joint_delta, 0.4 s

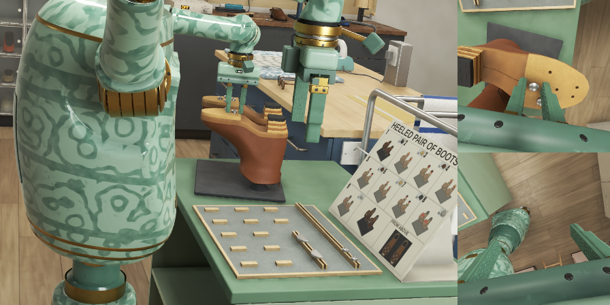R joints 12 129 11 121 164 -102 62, 319 -352 432, 0 0 -100, 0 -100 0, 110. L joints 82 101 -79 107 125 -105 -55, 313 553 236, -1 0 -100, -100 7 1, 23. Torso joints 367. Base. Camera 84 -1454 702, 11 95 -28, 99 -8 10

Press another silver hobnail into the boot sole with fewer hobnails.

L500500505500505493503505 B500500500
